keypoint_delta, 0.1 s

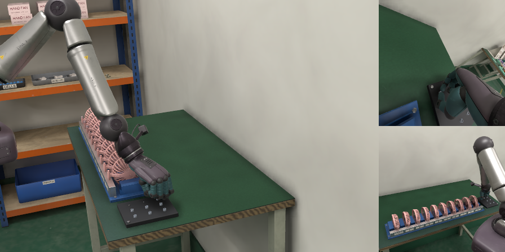R -119 616 1174, 0 100 0, 89 0 -45, 0, tips 17 35 107, 19 53 108, 6 44 73, -10 40 66, -21 39 59. Base. Camera 1408, -2 32 95, 100 5 0

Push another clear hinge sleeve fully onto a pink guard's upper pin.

R500501500t501502498i501497498m500500497r500500497l500500498
